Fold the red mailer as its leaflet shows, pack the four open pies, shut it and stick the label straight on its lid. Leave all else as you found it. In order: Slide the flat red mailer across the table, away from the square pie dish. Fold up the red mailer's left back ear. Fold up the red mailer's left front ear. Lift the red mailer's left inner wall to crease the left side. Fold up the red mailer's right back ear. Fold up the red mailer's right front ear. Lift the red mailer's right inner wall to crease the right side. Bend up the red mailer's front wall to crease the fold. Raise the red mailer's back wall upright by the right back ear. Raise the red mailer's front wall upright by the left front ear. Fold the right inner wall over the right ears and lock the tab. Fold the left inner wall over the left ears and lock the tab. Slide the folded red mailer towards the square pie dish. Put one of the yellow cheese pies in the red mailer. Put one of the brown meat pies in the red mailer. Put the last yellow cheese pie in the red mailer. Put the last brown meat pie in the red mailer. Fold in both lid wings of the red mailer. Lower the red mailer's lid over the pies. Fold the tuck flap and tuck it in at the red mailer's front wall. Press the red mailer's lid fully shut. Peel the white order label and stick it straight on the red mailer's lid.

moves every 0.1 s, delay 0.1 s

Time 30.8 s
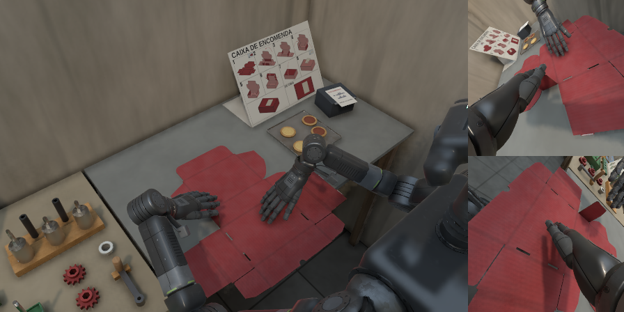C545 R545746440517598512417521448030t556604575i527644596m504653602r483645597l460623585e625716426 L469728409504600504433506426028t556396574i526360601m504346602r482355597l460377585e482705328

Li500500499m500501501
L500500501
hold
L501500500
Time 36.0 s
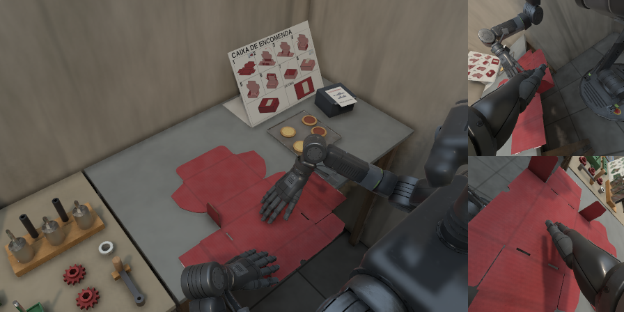C545 R546746440517598512417521448030t556604575i527644596m505654602r483645597l460623585e625716426 L506729360504600504425506434028t556396574i527359600m504347602r482355597l460377585e499717279

hold
L499500502
Rm500487513
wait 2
Rm500488512 L481504493
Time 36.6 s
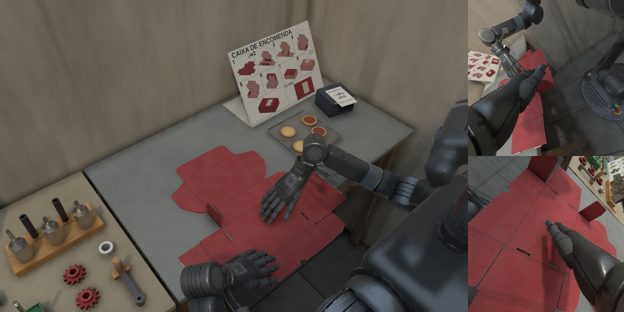C545 R546746440517598512417521448030t556604575i527644596m504653602r483645597l460623585e625716426 L505729361504600504425505434028t556396574i527359600m504347602r482355597l460377585e499717280

L462508485
Rm501488511 L452511479499499500500e495488483
Rm501487512 L454513478499497500500e499491484
Rm501488511 L461518476499491501500e508495480
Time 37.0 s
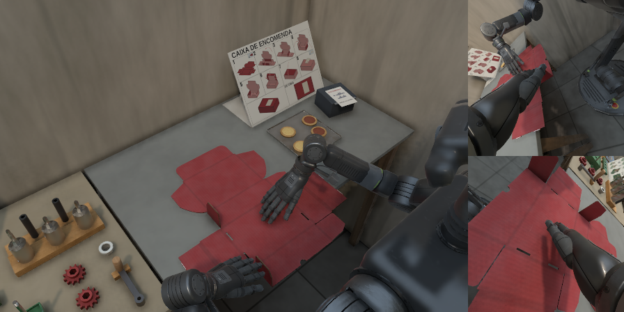C545 R546746440517598512417521448030t556604575i527644596m504653602r483645597l460623585e625716426 L491732355504600504426505433028t556396574i527359600m504347602r482355597l460377585e497713274

L468522473498485502500e516497476
L473525472497481502500
L474526473498481502500
L474527475498482502500i500501500
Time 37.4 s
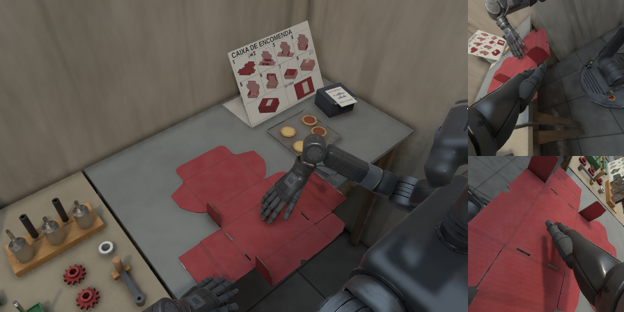C545 R546746440517598512417521448030t556604575i527644596m504653602r483645597l460623585e625716426 L478741344502600502441503420028t556396574i527359600m504347602r482355597l460377585e504712265

L477528480498483502500
Rm501488512 L486534494498489501500
L495537508i500495494
L504525522
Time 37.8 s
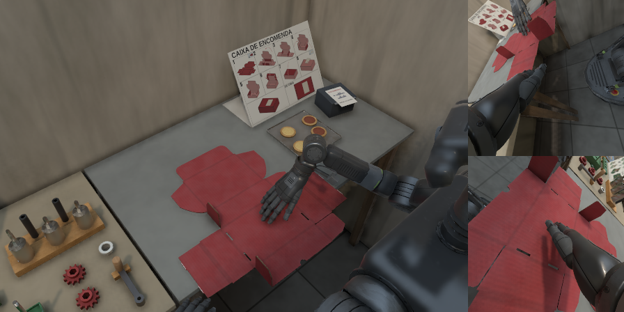C545 R546746440517598512417521448030t556604575i527644596m504653602r483645597l460623585e625716426 L471754337500600500457501410027t556396574i526362604m504347602r482355597l460377585e510714264

L508504528
L509480523e495504511
L508464514i501497496e492499506
L508458510501502500500
